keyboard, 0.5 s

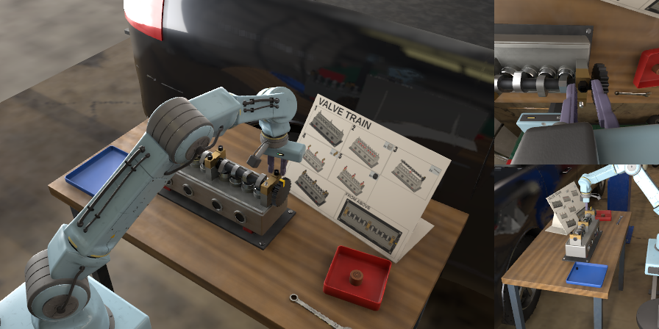R 66 836 985, 1 100 0, 93 -1 -37, 21. Base. Camera 1030, 0 64 77, 100 0 0

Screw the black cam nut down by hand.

> d1 s10 k1 q57
